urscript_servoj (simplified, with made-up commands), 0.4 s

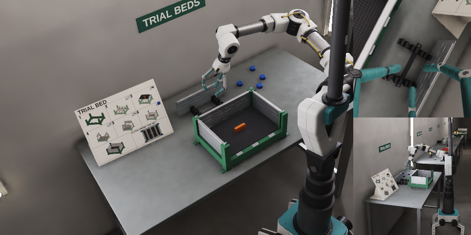R joints 111 21 -93 89 -88 79 -101, 596 67 192, 32 14 -94, 94 -20 29, 49, tips 0 -31 199, 27 16 199, -27 16 200. Torso joints 308. Base. Camera -549 1072 1368, 63 -42 -66, -65 -75 -14
servoj([1.9363, 0.3735, -1.6237, 1.5510, -1.5446, 1.3756, -1.7711])
rq_move(183)
set_thumb([0.000, -0.031, 0.199])
set_index([0.027, 0.016, 0.199])
set_middle([-0.027, 0.016, 0.200])
set_torso([0.308])
set_base([0.000, 0.000, 0.0000])

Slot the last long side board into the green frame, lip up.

servoj([1.8452, 0.1914, -1.6423, 0.9795, -1.4662, 1.4768, -2.1778])
rq_move(182)
set_thumb([0.000, -0.032, 0.199])
set_index([0.027, 0.015, 0.199])
set_middle([-0.026, 0.015, 0.199])
set_base([0.000, 0.000, -0.0001])
